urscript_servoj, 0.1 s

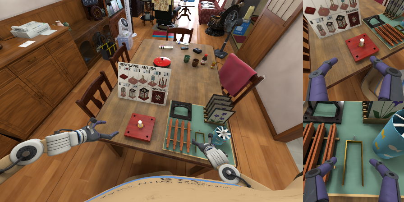R joints -20 27 -31 92 29 -38 130, 295 -366 769, 57 -23 -79, -38 -93 0, 84, tips 0 -51 146, 0 50 147. L joints 17 46 -46 109 -30 -27 140, 400 165 932, 51 -53 -68, -72 -69 0, 83, tips 0 50 146, 0 -49 147. Torso joints 641. Base. Head -9 51. Camera 88 -12 1505, 62 -10 -78, -16 -99 0
servoj([-0.3429, 0.4659, -0.5391, 1.6130, 0.5030, -0.6700, 2.2680]) # right
rq_move(85) # right
set_thumb([0.000, -0.051, 0.146]) # right
set_index([0.000, 0.050, 0.147]) # right
servoj([0.2907, 0.8004, -0.7977, 1.9017, -0.5191, -0.4630, 2.4457]) # left
rq_move(87) # left
set_thumb([0.000, 0.050, 0.146]) # left
set_index([0.000, -0.049, 0.147]) # left
set_torso([0.641])
set_base([0.000, 0.000, 0.0000])
set_head([-0.1575, 0.8909])

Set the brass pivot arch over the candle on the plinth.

servoj([-0.3292, 0.4582, -0.5362, 1.5815, 0.4880, -0.6554, 2.2770]) # right
rq_move(103) # right
set_thumb([0.000, -0.044, 0.146]) # right
set_index([0.000, 0.045, 0.147]) # right
rq_move(86) # left
set_thumb([0.000, 0.051, 0.147]) # left
set_index([0.000, -0.050, 0.147]) # left
set_base([0.000, 0.000, 0.0004])
set_head([-0.1588, 0.8918])
